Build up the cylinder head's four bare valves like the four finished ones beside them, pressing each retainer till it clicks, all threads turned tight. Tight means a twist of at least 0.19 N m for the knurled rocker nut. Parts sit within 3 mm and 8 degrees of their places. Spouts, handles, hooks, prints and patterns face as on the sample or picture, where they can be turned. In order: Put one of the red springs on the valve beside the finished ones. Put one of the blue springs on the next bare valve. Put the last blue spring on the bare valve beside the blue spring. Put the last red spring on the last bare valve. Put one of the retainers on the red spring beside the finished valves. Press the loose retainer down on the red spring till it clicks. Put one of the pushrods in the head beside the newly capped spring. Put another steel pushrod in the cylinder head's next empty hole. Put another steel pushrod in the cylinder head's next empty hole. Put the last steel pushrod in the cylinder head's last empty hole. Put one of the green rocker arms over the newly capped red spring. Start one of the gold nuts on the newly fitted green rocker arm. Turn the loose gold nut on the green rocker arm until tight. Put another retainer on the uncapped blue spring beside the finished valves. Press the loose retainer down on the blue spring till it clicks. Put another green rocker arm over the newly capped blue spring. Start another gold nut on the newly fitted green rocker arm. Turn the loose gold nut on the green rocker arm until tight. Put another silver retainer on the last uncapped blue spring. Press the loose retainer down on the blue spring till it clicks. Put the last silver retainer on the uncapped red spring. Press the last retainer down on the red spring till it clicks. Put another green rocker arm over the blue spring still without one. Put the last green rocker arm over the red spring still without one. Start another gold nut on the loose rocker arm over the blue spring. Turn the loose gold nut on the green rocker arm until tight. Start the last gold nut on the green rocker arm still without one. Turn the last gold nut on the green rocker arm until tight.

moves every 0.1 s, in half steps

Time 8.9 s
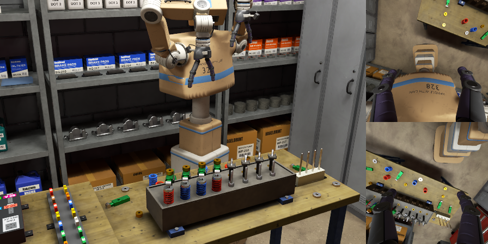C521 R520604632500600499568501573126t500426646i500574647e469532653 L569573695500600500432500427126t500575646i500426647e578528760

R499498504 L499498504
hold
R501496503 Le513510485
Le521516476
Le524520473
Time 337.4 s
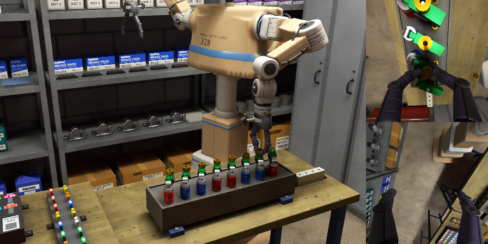C521 R438565711499600501571501430126t500426646i500574647e462492763 L572650561500600500465500594019t500518646i500483646e613549579

hold
hold
hold
Lt500493498i500512496
L502498504500496500500t500499500i500501500
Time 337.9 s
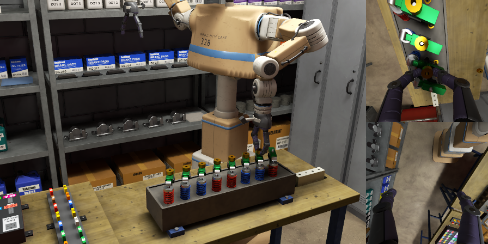C521 R438565711499600500571501430126t500426646i500574647e462492763 L572650561500600500469500595019t500519646i500483646e613549579

L502498504500484500500t500502500i500498500
L502498504500464500500t500504500i500496500
L501498503500430500500
L502496501499398502500i500498500
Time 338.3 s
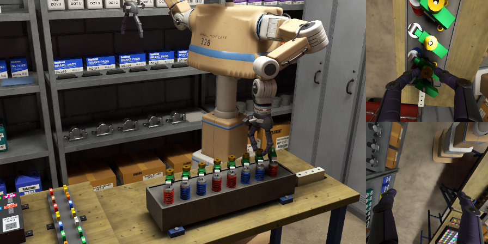C521 R438565711499600500571501430126t500426646i500574647e462492763 L572650561500600500436500576028t500523646i500479647e613550579

L502496501500384500500
L501496503500380500500i500498500e500508500
L502498504500380500500t500501500
L501496503500380500500
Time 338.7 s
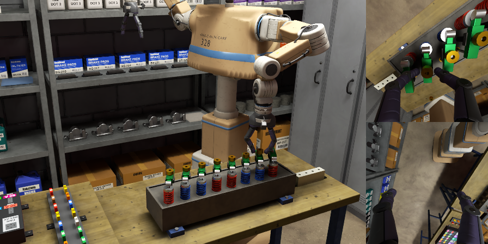C521 R438566711500600500571501430126t500426646i500574647e463493762 L572650561500600500400500510030t500523646i500477647e615552579

L501496503500382500500
L501498503500380500500
L501498503500380500500e495506497
L502498504501380498500
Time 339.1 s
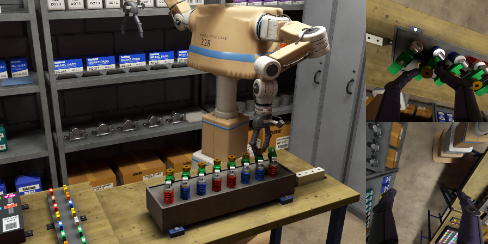C521 R438565711499600500571501430126t500426646i500574647e463492762 L572650561500600500437500422031t500524646i500477647e616554579

L499496504500382500500
L501496503500382500500
L501496503500382500500
L501498503501382498500
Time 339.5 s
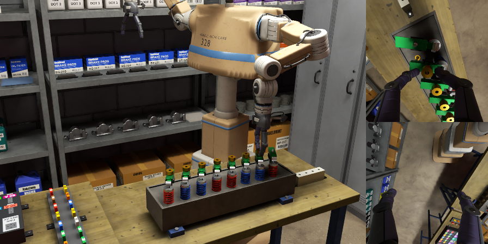C521 R438565711499600500571501430126t500426646i500574647e463492762 L572650561499600500520500402031t500524646i500476647e617557580

L501498503501380498500
L499498502500382500500e496504499
L501498503498382499500
L501496503498382499500
